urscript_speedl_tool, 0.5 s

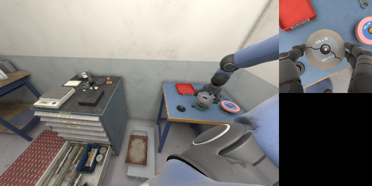R 542 514 577, 23 92 33, 83 -1 -55, 115, tips 0 -70 177, 15 67 178, -15 68 178. Base. Head -32 38. Camera 629, 0 62 78, 100 1 0

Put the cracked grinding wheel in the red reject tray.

speedl(in_tool([0.133, -0.119, 0.023, -0.07, -0.01, 0.16]), a=5)
rq_move(88)
set_thumb([0.000, 0.000, 0.000])
set_index([0.000, 0.000, 0.000])
set_middle([0.000, 0.000, 0.000])
set_base([0.000, 0.000, 0.000])
set_head([0.00, 0.00])
